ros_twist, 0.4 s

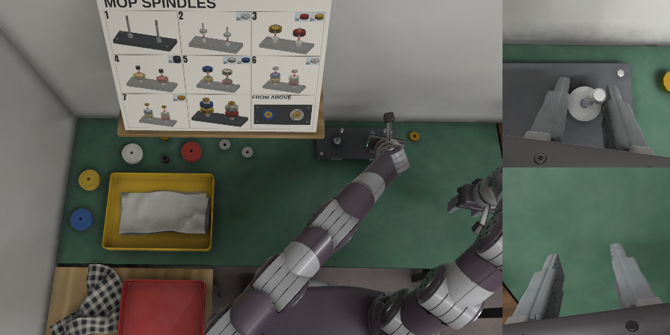R 318 -419 131, -1 0 -100, 26 96 0, 49. L 564 -263 51, 59 -16 -79, -27 -96 -1, 35. Base. Camera 79 144 1287, 32 -2 -95, -8 -100 -1

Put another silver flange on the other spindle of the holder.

right_twist: {linear: {x: 0.000, y: 0.000, z: 0.000}, angular: {x: 0.00, y: 0.00, z: 0.00}}
right_gripper: {position: 0.049}
left_twist: {linear: {x: -0.004, y: 0.003, z: 0.001}, angular: {x: 0.00, y: 0.00, z: 0.00}}
left_gripper: {position: 0.050}
cmd_vel: {linear: {x: 0.000, y: 0.000}, angular: {z: 0.000}}
